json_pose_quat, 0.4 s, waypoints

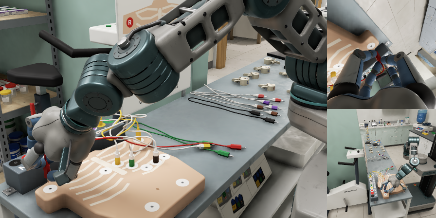R 587 340 103, 68 3 -73, 73 4 68, 53, tips 0 -31 162, 10 0 153, 0 41 158, -10 0 154. Base. Camera 35 651 459, 58 -72 -39, -78 -63 0
{"arm": {"position": [0.587, 0.340, 0.103], "rotation": [0.253, 0.639, 0.677, 0.263], "gripper": 0.053, "thumb": [0.000, -0.031, 0.162], "index": [0.010, 0.000, 0.153], "middle": [0.000, 0.041, 0.158], "ring": [-0.010, 0.000, 0.154]}, "base": [0.000, 0.000, 0.000]}

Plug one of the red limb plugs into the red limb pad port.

{"arm": {"position": [0.586, 0.340, 0.101], "rotation": [0.252, 0.639, 0.677, 0.263], "index": [0.000, 0.000, 0.148], "middle": [0.000, 0.041, 0.157], "ring": [0.000, 0.000, 0.148]}}
